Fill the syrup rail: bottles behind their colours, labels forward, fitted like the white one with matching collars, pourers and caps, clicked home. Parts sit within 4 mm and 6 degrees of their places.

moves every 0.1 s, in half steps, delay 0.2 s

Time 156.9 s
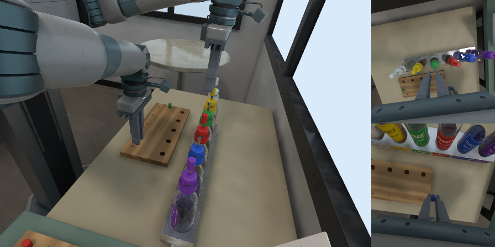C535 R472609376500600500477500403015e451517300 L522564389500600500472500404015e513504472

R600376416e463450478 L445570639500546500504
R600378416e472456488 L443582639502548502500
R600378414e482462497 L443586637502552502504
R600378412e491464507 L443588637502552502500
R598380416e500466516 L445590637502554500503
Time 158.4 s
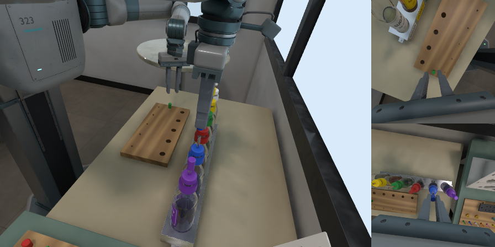C535 R514565343500600500477500403015e442498297 L492611464500600500406500466030e488533547

L493532507
R498500500 L498520502
hold
hold
hold
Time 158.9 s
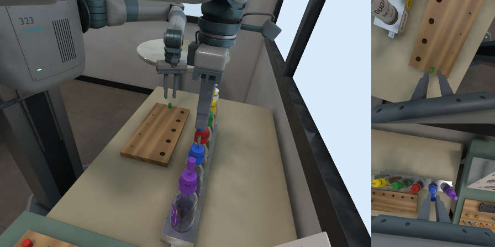C535 R514566343500600500477500403015e442499297 L490620469499600500404499471030e483538552

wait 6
R498510498 L498520498
R501522496 L501542496
R501530496 L501558496e512520488
R500528498 L501558496e512518490
R498522498 L500542498e509510491
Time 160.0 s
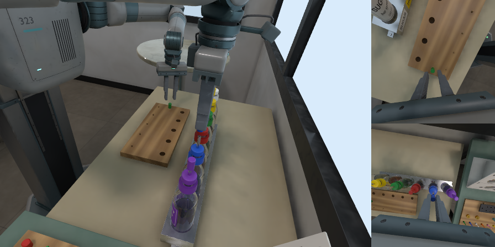C535 R514566343500600500477500403015e442499297 L490622468499600500404500471030e484539551

R496518499 L498524500500500498471
hold
R496506499 L496500499
hold
hold
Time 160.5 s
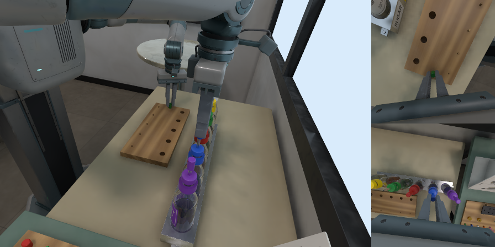C535 R514572343500600500477500403015e443502296 L491631468500600500404500471015e485541550

hold
hold
R498508500
R498518500
R496518499
R496512497500500500510
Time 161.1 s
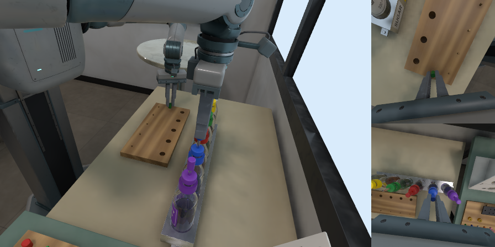C535 R515573343500600500477500403015e443502296 L491631468500600500404500471015e485541550

R496502497500500500509
hold
R498496498
R498492500
R498478500
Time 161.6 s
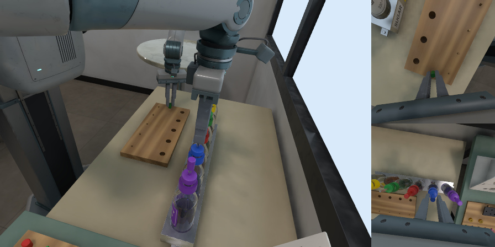C535 R514575343500600500477500403024e443504296 L491631468500600500404500471015e485541550

R496466499
R496468499
R496476499500500500476 L498496498
L500478490500498500500
R498496500 L506456475500492500500
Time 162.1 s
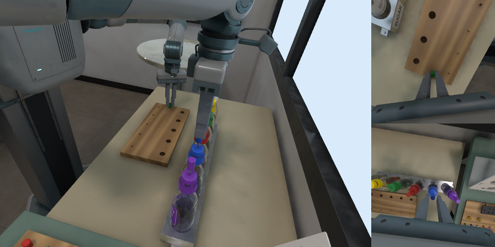C535 R514571343500600500477500403022e443502296 L491631468500600500404500471015e485541550

R498506500 L517426444500482500500
R496516497 L529406415500472500500
R496532497 L539394389500462500500
R496544497e505520497 L543390373500456500500
R496542497 L545390363500450500500e584444373
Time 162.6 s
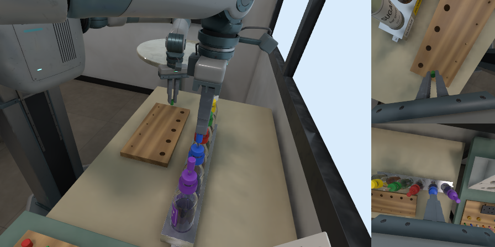C535 R514571343500600500477500403000e443502297 L494620460500600500408500462015e490538545

R496538497 L548392360500448500500e575436364
R498520498 L550394358500446500500
R498498498 L550394358500444500500
R494482497 L550392358500444500500
R486466498500500500510 L548392358498444500500
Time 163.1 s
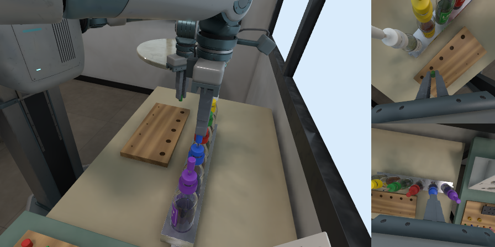C535 R514571343501600500477500403000e443502297 L504599434500600501426500433015e506528520

R456456495500500498509e473470480 L546392359498446500500
R420454494500500498523e451466460 L543390361498446498500
R386466489e430472441 L543392361498450498500
R365484486500500500515e417482431 L543396363500454498500
R357496482e411490430 L541406375500462498500
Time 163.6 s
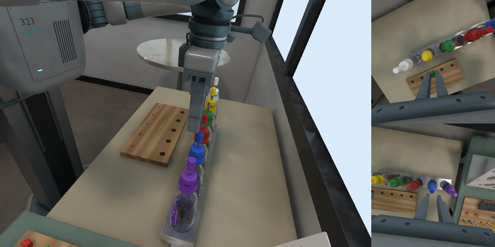C535 R508566342501600500477500403034e439498294 L514579407499600500455500411015e513515494

R359502485e413496434 L536424396500470498500
R380502488502500502500e427502447 L527456431498482498500
R406502494e445502461 L518488464
R441500499 L512508488
L508514499
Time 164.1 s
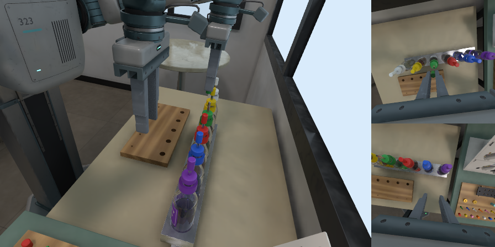C535 R485565339501600500477500403040e423495281 L522564386499600501476501403015e513505471

hold
hold
hold
hold
hold
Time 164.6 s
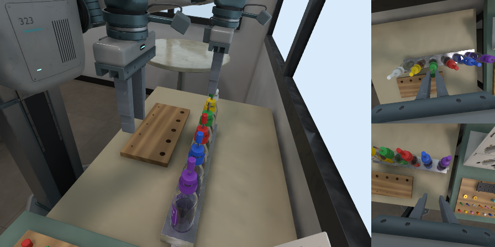C535 R478565338500600500477500403040e418495278 L524566385500600500477500403015e513506469

hold
hold
hold
hold
R499500504
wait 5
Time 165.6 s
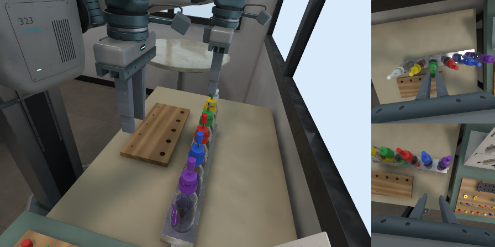C535 R478566339500600500477500403040e418495278 L524566385500600500477500403015e513506469

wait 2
L500512502
L500524500
L498532500
R498498502 L498530500
L498524502
L498518502
hold
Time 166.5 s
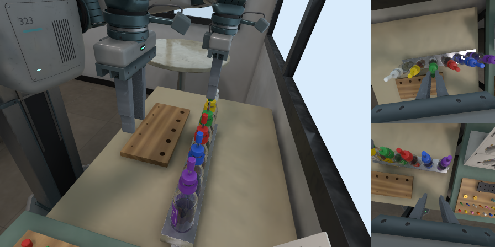C535 R478566339500600500477500403040e418495278 L524570384500600500477500403015e514508469

L498506502
hold
hold
hold
hold
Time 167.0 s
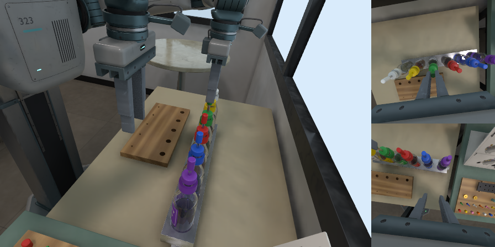C535 R478566339500600500477500403040e418495278 L524572384500600500477500403015e514510469

L498508502
L498516502
L498518502
L498510502500500500510
L498502502500500500509
hold
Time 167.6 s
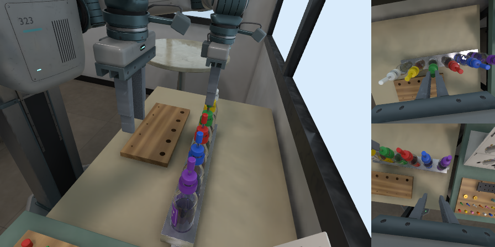C535 R478566339500600500477500403040e418495278 L524574384500600500477500403016e514511469

L498496502
L498492502
L498478502
L500466502
L500466502
L498474502500500500477
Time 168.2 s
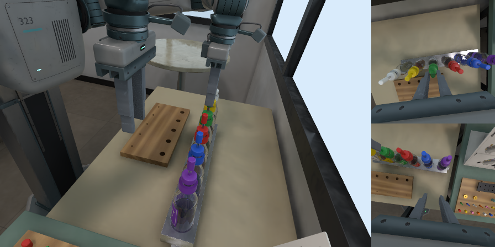C535 R478566339500600500477500403040e418495278 L524574385500600500477500403024e514511469

L498488502
L498496502
L498506502
L498514502
L498532502
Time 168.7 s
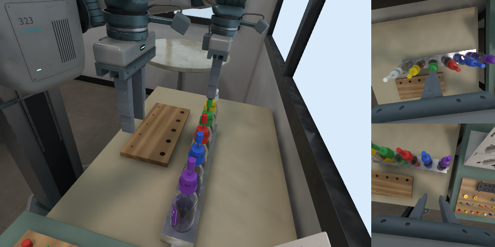C535 R478566339500600500477500403040e418495278 L524570384499600500477500403000e514509469

L498544502
L498542502e504520499
L499538504
L502520502
L500498502
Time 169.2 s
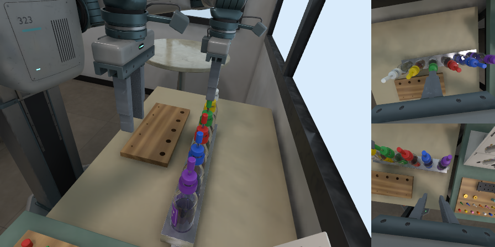C535 R477565339500600500477500403040e418495278 L523572384500600499477499403000e514510469

L497480504
L489464504500500500539
L460448512
L424442521498500500540
L395450529500500500540e490464523
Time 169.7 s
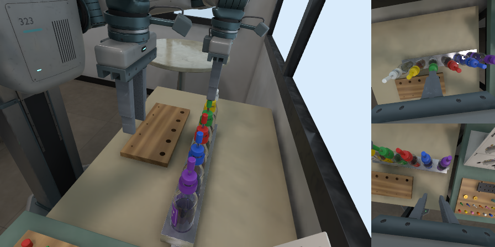C535 R478566339500600500477500403040e418496278 L524570384499600500477500403008e514509469

L382462533500500500532e490466525
L393474528e491472517
L414482523e494480511
L445490516e495488503
L470494510
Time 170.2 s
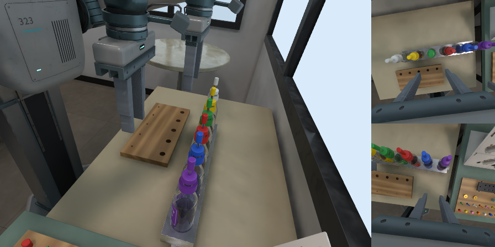C535 R478565339500600500477500403040e418495278 L506562389501600500477500403080e512502473

hold
hold
hold
hold
hold
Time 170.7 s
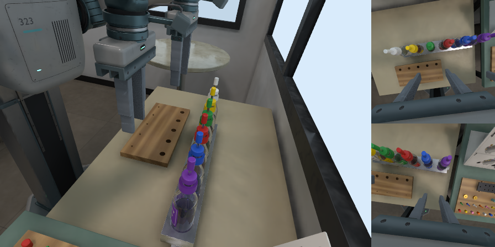C535 R478566339500600500477500403040e418495278 L499560390500600500477500403080e511500474

hold
hold
hold
hold
hold
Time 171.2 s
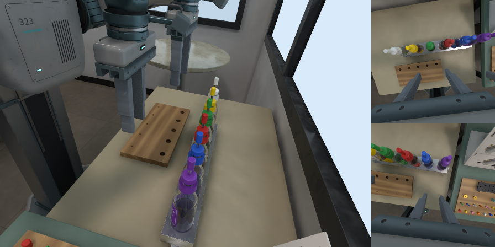C535 R478565339500600500477500403040e418495278 L499560390500600500477500403080e511500474

hold
hold
hold
hold
hold
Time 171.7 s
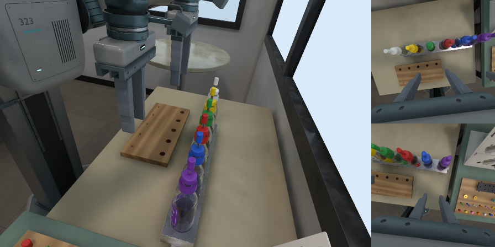C535 R478565339500600500477500403040e418495278 L499560390500600500477500403080e511500474

done
